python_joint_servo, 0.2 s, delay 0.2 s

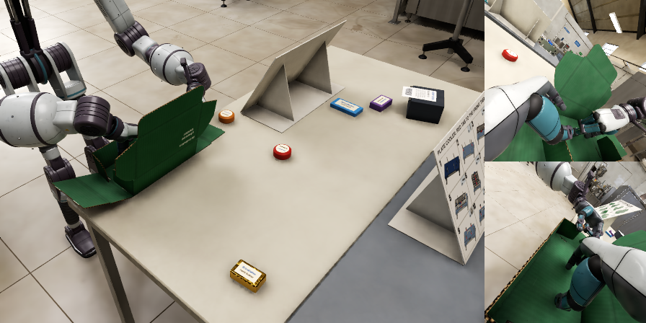R joints 40 27 -44 89 68 -70 -60, 622 -32 823, 12 1 -99, -5 100 0, 41, tips 21 16 153, 21 100 154, 8 54 91. L joints 7 20 -6 94 91 -45 7, 611 121 881, 5 -97 -25, -100 -5 0, 22, tips 20 -30 153, 22 -91 155, 9 -54 92. Torso joints 569. Base. Camera 1503 -544 1618, -52 57 -63, 74 67 0
right.servo_j([0.691, 0.464, -0.776, 1.547, 1.193, -1.225, -1.052])
right.gripper.move(0.041)
right.move_thumb(0.021, 0.016, 0.153)
right.move_index(0.021, 0.100, 0.154)
right.move_middle(0.008, 0.054, 0.091)
left.servo_j([0.130, 0.351, -0.097, 1.640, 1.584, -0.779, 0.118])
left.gripper.move(0.022)
left.move_thumb(0.020, -0.030, 0.153)
left.move_index(0.022, -0.091, 0.155)
left.move_middle(0.009, -0.054, 0.092)
torso.move(0.569)
base.move(0.000, 0.000, 0.000)

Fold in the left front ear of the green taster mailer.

right.servo_j([0.697, 0.463, -0.778, 1.543, 1.189, -1.227, -1.055])
right.gripper.move(0.043)
right.move_thumb(0.021, 0.014, 0.153)
right.move_index(0.022, 0.101, 0.155)
right.move_middle(0.009, 0.054, 0.091)
left.servo_j([0.126, 0.337, -0.093, 1.630, 1.592, -0.774, 0.098])
left.gripper.move(0.041)
left.move_thumb(0.006, -0.012, 0.152)
left.move_index(0.018, -0.092, 0.154)
left.move_middle(0.009, -0.055, 0.094)
torso.move(0.567)
